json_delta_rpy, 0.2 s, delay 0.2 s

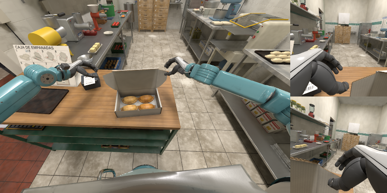R 586 -173 234, 43 55 -72, 90 -20 39, 35, tips 15 22 125, 21 72 125, 4 72 125. L 601 230 231, 27 -68 -68, -96 -19 -18, 34, tips 15 -22 124, 21 -71 125, 4 -71 125. Base. Camera 121 -7 558, 65 -6 -76, -9 -100 0

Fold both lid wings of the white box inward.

{"right": {"position": {"x": 4.4, "y": -9.7, "z": 0.0}, "rotation": {"roll": 2.1, "pitch": 2.0, "yaw": 0.9}}, "left": {"grip": 0.35}}
